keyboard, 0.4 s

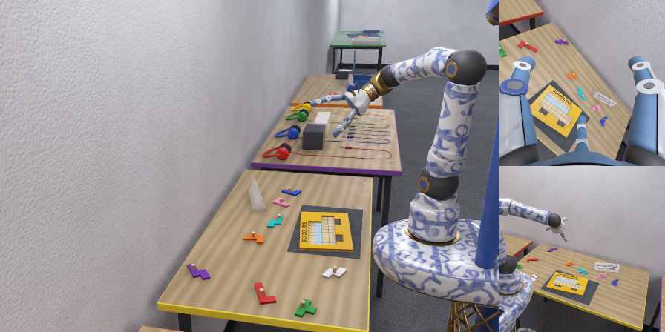R 248 452 1536, -81 59 -8, -15 -6 99, 142, tips 0 -82 147, 71 41 147, -71 41 147. Base. Camera 899, -1 36 93, 100 3 0

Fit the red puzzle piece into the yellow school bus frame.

> a81 f69 s58 i3 q23 l17
